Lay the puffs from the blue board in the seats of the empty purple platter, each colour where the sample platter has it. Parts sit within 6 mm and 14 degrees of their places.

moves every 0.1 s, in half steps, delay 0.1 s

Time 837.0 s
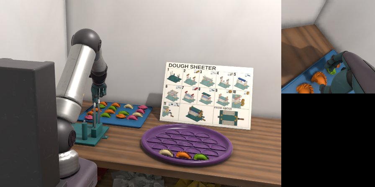C515 R450620626500600500486500599040t515519624i524574625m506575625r490540566l478539560e457529519

R502538499
R501522497
hold
hold
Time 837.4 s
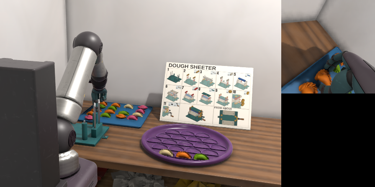C515 R450626626500600500486500599040t515519624i524574625m506575625r490540566l478539560e458532521

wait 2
Rt500505500i500495500m500495500
hold
Rt500505500i500494500m500495500
Rt500505500i500494500m500495500
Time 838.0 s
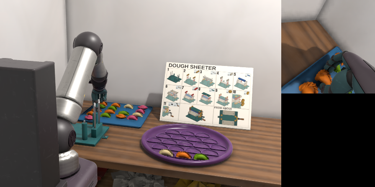C515 R450627626500600500486500599033t515522624i524570626m506571625r490540566l478539560e458532521

Rt500499500i500499500m500495500
Rt500499500m500495500
Rt500504499i499496499m500500499
Rt501508498i499495499m500500499r500501498l500500498
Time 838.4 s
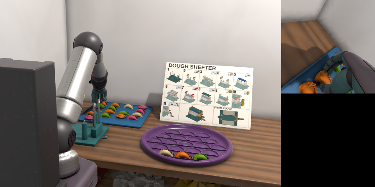C515 R450627626500600500486500599030t515522625i524568626m506566626r490540566l478539560e458532521

R499492498t501508499r500500497
R499478498r500500497l501500497
R504458494t501505499r500501498
R510438488r500501498l501501498
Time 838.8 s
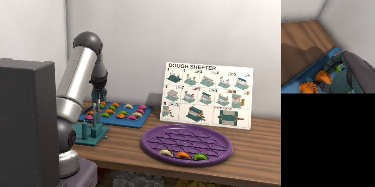C515 R450626626500600500486500599028t515524624i524567626m506567625r490540563l478539557e458532521

R526428467500504500500
R548430440500506500500
R570444412500510500500
R583462395500510500500
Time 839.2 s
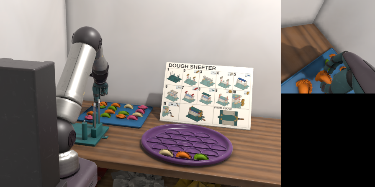C515 R453616622500600500487500599027t515525624i524567626m506567625r490541561l479540556e458526515

R588478386500512500500
R589490384498512501500
R591496383498512501500
R591500383498512501500
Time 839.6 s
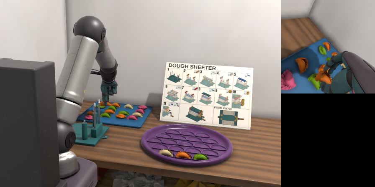C515 R466612606500600501493499600027t515525624i524567626m506567625r490541561l479540556e463517501

R591500383500512500500
R591500381500512500500
R591500381500512500500
R591498381500512500500
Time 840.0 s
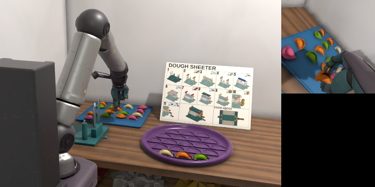C515 R480612588500600500500500600027t515525624i524567626m506567625r490541561l479540556e467512488

R591500383498512501500
R591500383498512501500
R589500384498512501500
R589498384500512500500
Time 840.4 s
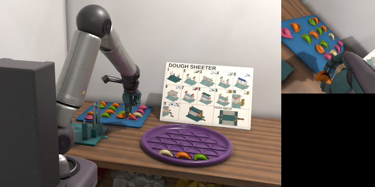C515 R494612570500600500506500600027t515525624i524567626m506567625r490541561l479540556e470509475

R589498382500512500500
R591498381500512500500t500504500m500499500l500500499
R591502381500512500500
R589508384500512500500
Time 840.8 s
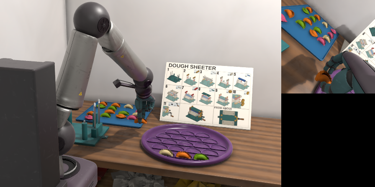C515 R508612552500600500513500599027t515525624i524567625m506567625r490541561l479540555e470507464

R583518390500510500500
R573530403500510500500
R557540424
R539546449
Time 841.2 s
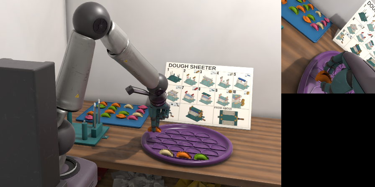C515 R522614535500600501519499598026t514525625i524566625m506566625r490541561l479540555e471508458

R522540473
hold
R502512495
hold
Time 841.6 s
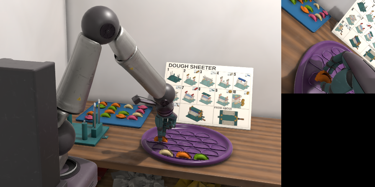C515 R527620528500600501520500598026t514525625i524566625m506566625r490541561l479540555e477510455

hold
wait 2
R499498498500502500500
R498506501500504500500
R496520501500508500500
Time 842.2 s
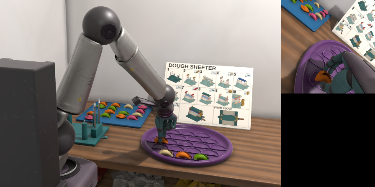C515 R527621528500600500521500598026t514525625i524566625m506566625r490541561l479540555e478510455

R494530502500510500500
R496534500
R496526500
hold
